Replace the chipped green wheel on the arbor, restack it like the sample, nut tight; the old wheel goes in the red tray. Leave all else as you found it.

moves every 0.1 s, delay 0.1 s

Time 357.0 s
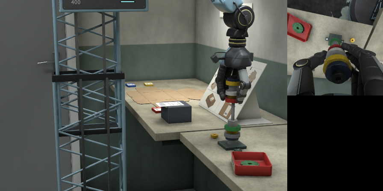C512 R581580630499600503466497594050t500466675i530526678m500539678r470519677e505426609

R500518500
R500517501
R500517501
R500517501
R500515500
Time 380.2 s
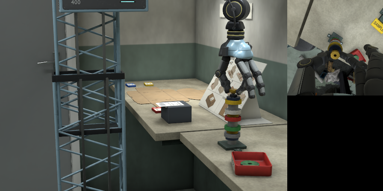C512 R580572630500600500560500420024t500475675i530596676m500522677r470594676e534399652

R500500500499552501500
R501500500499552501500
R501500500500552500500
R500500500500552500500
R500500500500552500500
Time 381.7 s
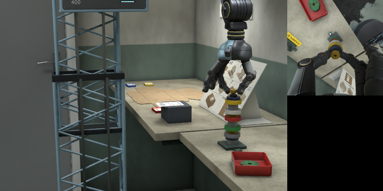C512 R580572630501600500415501553024t500476675i530596676m500523677r470594676e553407689

hold
Rt500510497i500499501m500484495
Rt500504499i500499500m500493498
R499500500t500499500i500500499m500499500
R499500500500498500500i500501500m500500499
R499500501500497500500t500499500i500501500m500500499
R499500501500490500500t500499500m500501500
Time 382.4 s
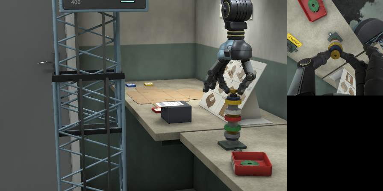C512 R580572630501600500415501552027t500475675i530595675m500525678r470594676e553407689

R499500500500480500500t500498500i500503498m500502500r500504498
R499500500500467500500t500495500m500505501
R499500500500455500500t500495500m500504500
R499500500501449500500i500507496r500508496
R500499500501448500500i500516491m500501500r500517491
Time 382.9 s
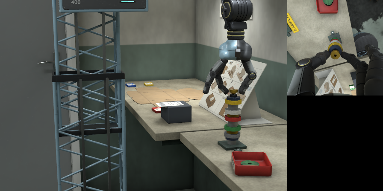C512 R580572630500600500400500497036t500470675i530599674m500529678r470598674e549403680

R500499500500448500500i500518489r500516490
R499500500500448500500t500499500r500514491
R499500500501448500500i500511491m500501500r500512491
R500500499501448500500i500508494r500510493
R500499500501448500500i500506495r500506495
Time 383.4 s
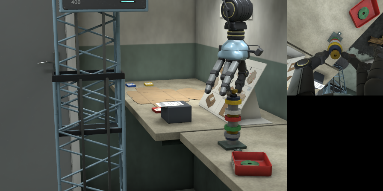C512 R580572630500600500447500415038t500468675i530620661m500530678r470620661e542400667

R500499501501448500500i500503498
R499500500501449499500i500501499r500501499
R499500500501449499500
R499500500500448500500
R499500500500448500500i500502498
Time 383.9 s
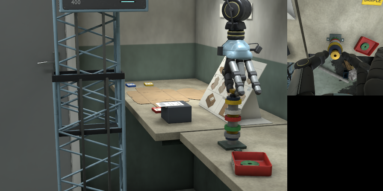C512 R580572630500600500531500405039t500468675i530623658m500530678r470624657e537399658

R500500500501448500500
R499500499501449500500
R499500499500449500500
R499500501500448500500
R500499500501448500500
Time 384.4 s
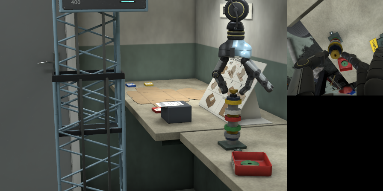C512 R580572630500600500596500473039t500468675i530622659m500530678r470625657e530399647

R500500499501448500500
R500500499501449500500
R500500500500449500500
R500499500500448500500
R499500500501448500500
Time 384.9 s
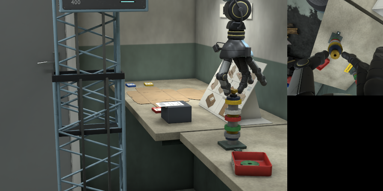C512 R580572630500600500576500565039t500468675i530623659m500530678r470625657e522402635

R499500500501449500500
R500500500501450500500
R500500501500451500500
R500500500500452499500
R500500500501453500500
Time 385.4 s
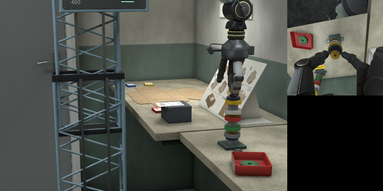C512 R580572630500600500490500600039t500468675i530623659m500530678r470625657e514408623

R500500500501454500500
R500500500500455500500
R500500501500456500500
R500500501500457500500e481521478
R500500500500470500500e480521478
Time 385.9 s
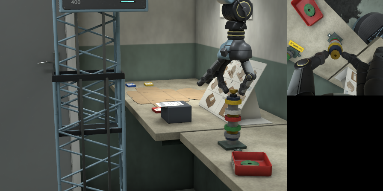C512 R580572631500600500418500557039t500468675i530623659m500530678r470625657e507414615

R499500498501488499500
hold
R500500502500500500500
R500500501i500502498
Rt500503500m500496500
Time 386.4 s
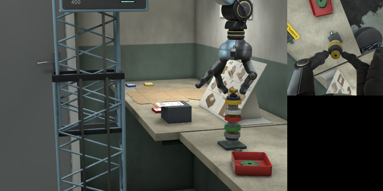C512 R580572631500600500406500533039t500468675i530623659m500530678r470625657e501420609

Rt500507500m500493500
Rt500506500m500494500
Rt500503500i500502498m500495499r500499501
Rt500506498i500499501m500489496r500493506
Rt500510497i500495504m500482494
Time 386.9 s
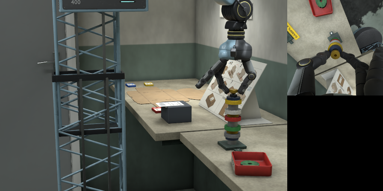C512 R580572631500600500406500533028t500474675i530621660m500525678r470624657e501420609

R500500500500508500500i500492506m500483494r500492506
R500499500500519500500t500510497i500491506m500482494r500492506
R500500500500531500500t500511497i500492506r500492506e515482517
R500500500500540500500i500492505r500492505
R500499500499544500500i500492505r500492505
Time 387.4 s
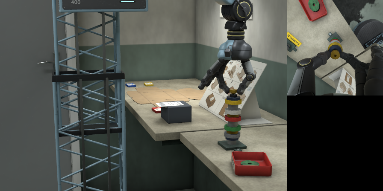C512 R580572631500600500418500557024t500475675i530611667m500523677r470613666e504416612

R499500500500545500500i500495503r500492505
R499500499500546500500i500495503r500492505
R499500500500547500500i500495503r500492505
R499500500500547501500
R499500500500548501500
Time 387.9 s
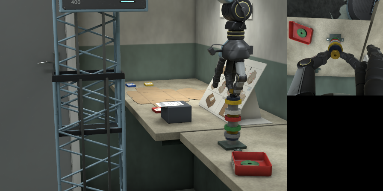C512 R580572631501600500497500600024t500475675i530601674m500523677r470600674e514407624

R499500500500550500500
R499500500499551500500
R499500501499551501500
R499500501500552500500
R499500500500553500500
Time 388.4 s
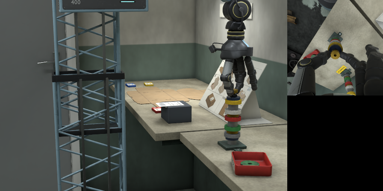C512 R580572630500600500573500569024t500475675i530600675m500523677r470598676e521403633

R499500501500552500500
R500500501500552500500
R500500501500552501500
R500500500500552501500
R500500501499552500500
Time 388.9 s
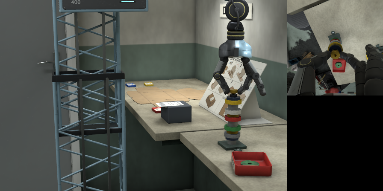C512 R580572630500600500597500477024t500476675i530600675m500523677r470598676e529400645

R500500501499552500500
R500500501500552500500
R500500500500552500500
R500500500500552500500
R500500500499552501500
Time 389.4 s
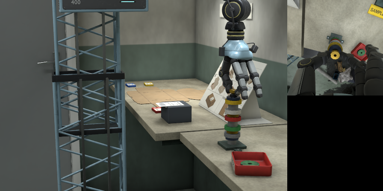C512 R580572630500600500526500403024t500475675i530600675m500522677r470598676e537399658

R500500500499553501500
R500500500499553500500
R500500500500552500500
R500500500500552500500
R500500500499552500500
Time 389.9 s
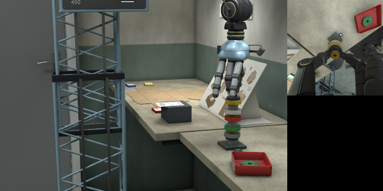C512 R580572630500600500441500419024t500475675i530600675m500522677r470598676e543400668

R500500500499552500500
R500500500500552500500
R500500500500552501500
R500500500499551501500
R500500500499550500500
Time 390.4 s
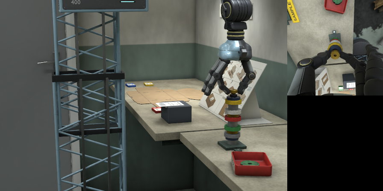C512 R580572630500600500401500514024t500476675i530600675m500522677r470598676e551405685

R500500500500535500500
R499500499500515500500
hold
R500500500
Rt500510496m500485495r500500499
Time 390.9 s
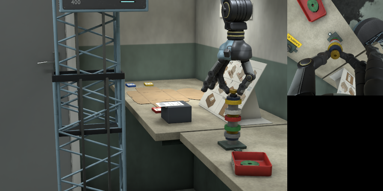C512 R580572630500600500415500553024t500476675i530600675m500522677r470598676e553407689

R500500500500499500500t500504498m500493498
Rt500499500m500499500r500501500
R499500500500498500500m500501500r500501500
R499500500500498500500t500499500
R500500500500491500500t500499500m500501500
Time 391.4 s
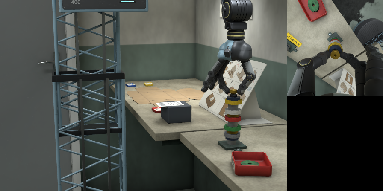C512 R580572630500600500414500551027t500474675i530600675m500524678r470599675e553407688

R500500500500481500500t500498500m500502500
R499500500500467500500t500495500i500504497m500505500r500505498
R499500500500455500500t500495500i500513491m500506500r500515491
R499500500501449500500i500519487m500504500r500514491
R500499500501448500500i500516489r500511493
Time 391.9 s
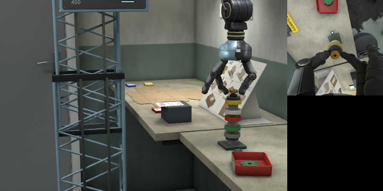C512 R580572630500600500400500507035t500470676i530604672m500529678r470604673e550404682

R500499500501448500500i500512491r500514489
R500500500500448499500i500507494
R499500500500448499500i500505496r500509493
R499499500501448500500
R500499500501448500500i500502499
